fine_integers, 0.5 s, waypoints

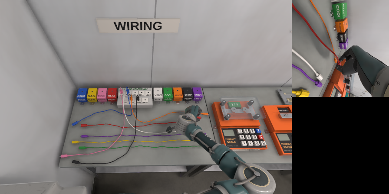R 521 -479 64, 2 -70 -71, 100 6 -3, 1, tips 15 36 124, 16 60 126, 7 44 64, -10 41 57, -21 41 52. Base. Camera 114 -176 910, 54 -2 -84, -2 -100 1
52120,-47942,6400,16980,18277,-7330,117,1512,3601,12427,1616,5998,12594,652,4438,6408,-954,4138,5714,-2136,4052,5180,0,0,0

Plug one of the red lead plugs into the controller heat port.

55347,-40629,9711,18056,21831,-4956,0,1678,5076,11899,1853,4282,11978,651,4539,6200,-1057,4223,5557,-2111,4076,5121,-4,-6,1
